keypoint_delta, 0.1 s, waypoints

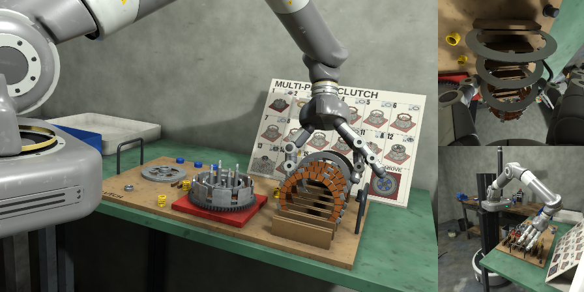R 251 263 832, 1 90 -43, 90 -19 -40, 116, tips 0 -73 176, 30 118 163, 0 66 178, -30 117 163. Camera 360, 2 25 97, 100 -7 0

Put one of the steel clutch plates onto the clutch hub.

R500486500513497495487503506t500504500i500495503m500495500r500494504
